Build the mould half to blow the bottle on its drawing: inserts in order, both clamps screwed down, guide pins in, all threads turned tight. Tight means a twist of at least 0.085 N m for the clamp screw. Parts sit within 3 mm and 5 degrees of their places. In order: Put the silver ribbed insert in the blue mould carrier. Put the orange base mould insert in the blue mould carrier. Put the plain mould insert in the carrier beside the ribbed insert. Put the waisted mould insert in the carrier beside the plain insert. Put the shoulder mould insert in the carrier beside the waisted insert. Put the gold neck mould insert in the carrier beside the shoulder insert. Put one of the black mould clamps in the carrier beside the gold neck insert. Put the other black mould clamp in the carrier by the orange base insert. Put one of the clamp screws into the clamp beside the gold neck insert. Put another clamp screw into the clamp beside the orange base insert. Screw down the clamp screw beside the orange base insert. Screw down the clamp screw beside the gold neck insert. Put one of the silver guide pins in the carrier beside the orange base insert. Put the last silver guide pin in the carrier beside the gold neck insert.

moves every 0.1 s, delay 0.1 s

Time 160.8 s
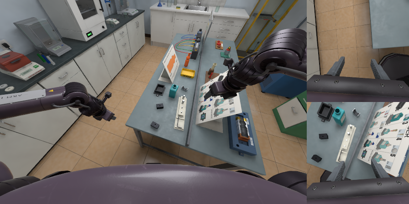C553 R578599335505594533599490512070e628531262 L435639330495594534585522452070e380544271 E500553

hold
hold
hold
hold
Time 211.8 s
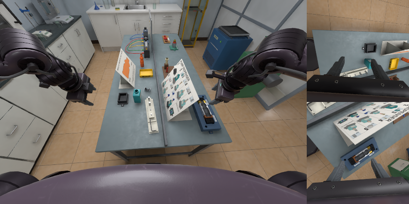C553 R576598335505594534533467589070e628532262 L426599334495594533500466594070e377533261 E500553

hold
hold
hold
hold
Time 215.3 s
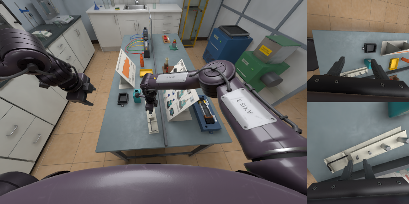C553 R499659350501600500518500598026e552552312 L426599333495594534500466594070e377533261 E500553

hold
R502506498
R502513497500500501500
R501518497
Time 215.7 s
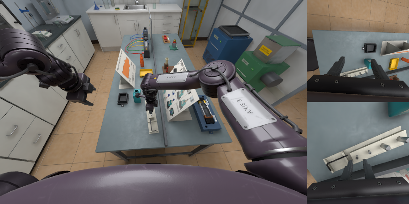C553 R499661349500600500517500598026e552554312 L426599333495594534500466594070e377533261 E500553

R502519498
R502515498
R501508499
R500503499
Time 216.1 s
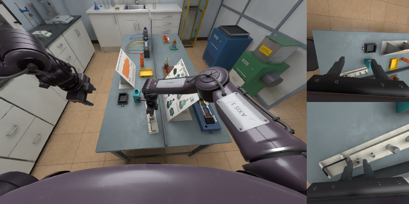C553 R499669349500600500518500598026e550558311 L426599333495594533500466594070e377533260 E500553

R501501498500499500500
hold
R501499499
R501499499500500500474 L501499499500500500460
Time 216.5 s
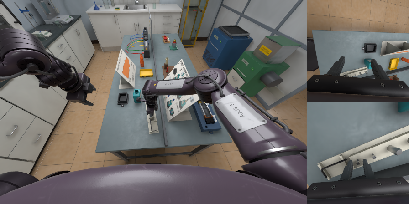C553 R499669349500600500517500599026e550559311 L426599333495594534500466594070e377533261 E500553

L501499499500500500460
L501499498500500500460
hold
hold
L502499499500500500467
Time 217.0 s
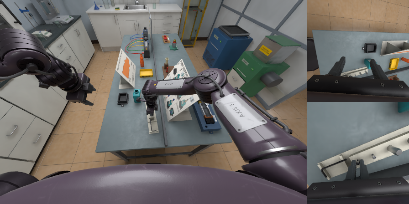C553 R499669349500600500517500599009e550559311 L426599333495594533500467594052e377533260 E500553

hold
L501499499
R501498499
R501496499
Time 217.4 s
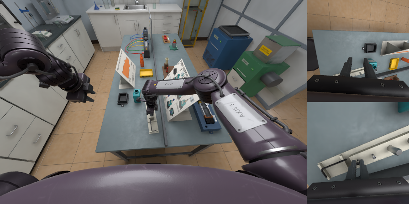C553 R499669349500600500517500599009e550559311 L426599333495594533500467594026e377533260 E500553

R501493499 L502499499
R502486499 L506501500
R503479498 L512505502499499500500e508489513
R509471497501501500500 L522511507497499499500e515482524
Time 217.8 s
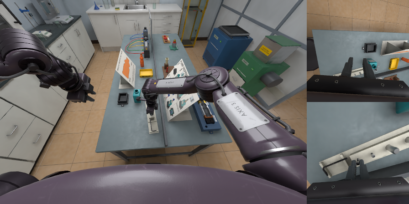C553 R499665349500600500517500599009e552555312 L428599334495594533499467594026e379530263 E500553

R516465497502501500500 L532516511496498499500e522482535
R524460496503501500500 L540522513495497499500e530486544
R532458494503502500500 L545526515494497498500e536492548
R535457493504503500500 L546528515494498498500
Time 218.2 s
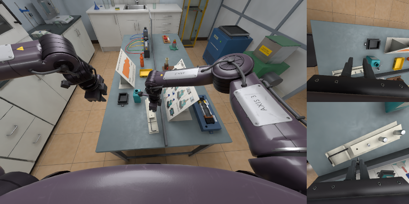C553 R507649347500600504518496598009e567542312 L442608339495597526495474596026e391524281 E500553

R536457492504503499500 L544529514495498498500
R536456491504502499500 L541531514495497498500
R537456492504502499500 L539532513495497498500
R537456492504502499500 L540534513495497498500
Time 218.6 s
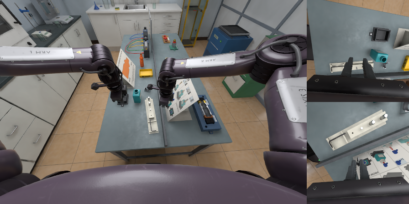C553 R522629344501599511522489597009e585530305 L461622346497599516491483598026e408529298 E500553

R537457492504502499500 L540535514496497499500
R537457493504503499500e531477473 L540537514496498499500
R537457493505503500500e528473468 L539539514495498498500
R539461492505502500500e530481466 L537539513495497498500
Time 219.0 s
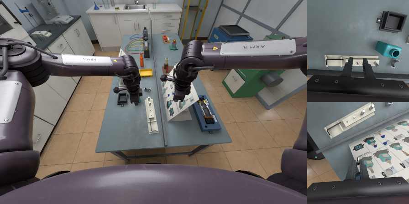C553 R539610342502598518526482595009e600519291 L479639353498600508486492599026e428540309 E500553

R540466491505502499500e533497468 L534537512496498499500
R543477491505503499500 L529533510497499499500
R545490491505503500500 L522527508498498499500
R542506491505503500500 L514517506499499500500
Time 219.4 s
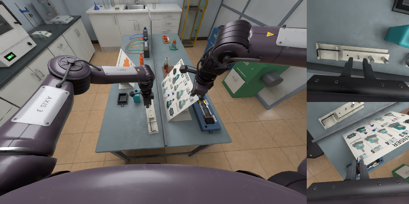C553 R557598338502596526529474592009e616521275 L493655358500600501483499599026e446553312 E500553

R537520492505503499500 L507508502499500500500
R528526494504502499500 L501503500
R518526495503501500500
R510520496
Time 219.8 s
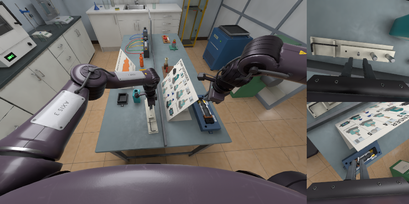C553 R572607336503594533532468589009e625532265 L496659360499600500483500598026e450555312 E500553

R504511498501501499500
R501504499
hold
hold
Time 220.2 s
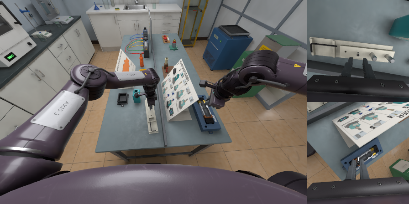C553 R575612335505594534533467588009e626534264 L496659360500600500483500598026e450555312 E500553

R499499498
hold
L498499499
L497499499
hold
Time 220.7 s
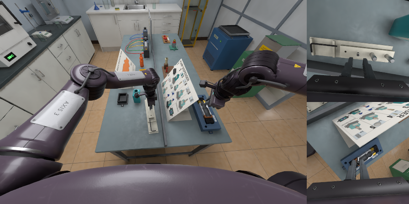C553 R575612335504594534533467588009e626534264 L496659360500600500483500598026e450555312 E500553

hold
hold
L499506498
L499513498
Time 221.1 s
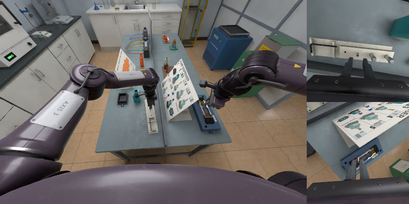C553 R575612335504594534533467588009e626534264 L496660360500600500483500598026e450556312 E500553

L499517498500500499500
L499518498
L499515499
L499509499501500500500
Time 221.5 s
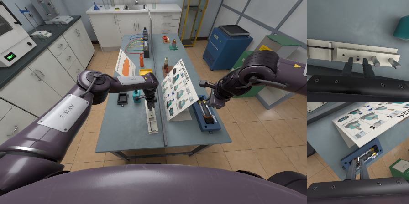C553 R575612335504594534533467588009e626534264 L496668360500600500483500598026e453561311 E500553

L498504498
hold
hold
hold
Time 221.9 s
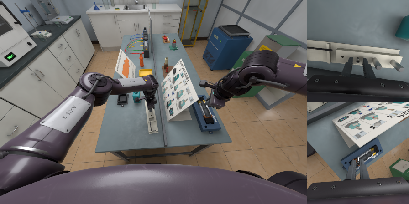C553 R575612335504594534533467588009e626534264 L496669360500600500482500598026e452562311 E500553

L499499499500500500474
hold
hold
hold
hold
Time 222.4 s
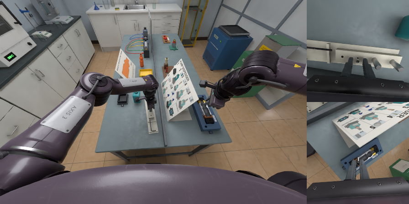C553 R575612335504594534533467588009e626534264 L496669360500600500483500598019e453562311 E500553

hold
hold
hold
L499497498
L499494498
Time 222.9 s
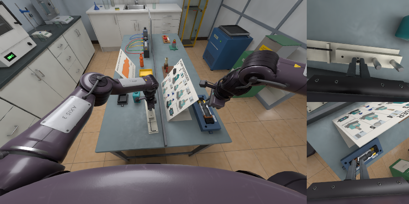C553 R575612335504594534533467588009e626534264 L496669360500600500483500598009e452562311 E500553

L498488499
L497481498
L493473496501501500500
L485466493502503500500
